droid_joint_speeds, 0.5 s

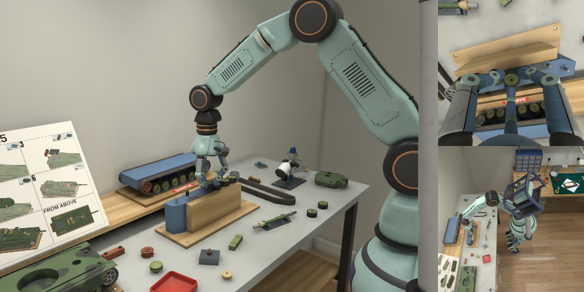R joints -4 25 97 0 51 -33, 494 37 132, -1 0 -100, 80 60 -1, 25, tips 0 -20 146, 19 11 145, -18 10 146. Torso joints 277. Base. Camera -70 825 530, 53 -80 -28, -83 -55 0

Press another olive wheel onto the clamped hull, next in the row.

[0.00, 0.02, 0.01, 0.00, -0.03, 0.00, 0.93, 0.000, 0.017, -0.012, -0.022, -0.013, -0.020, 0.022, -0.014, -0.020, 0.000, 0.000, 0.000, 0.000]
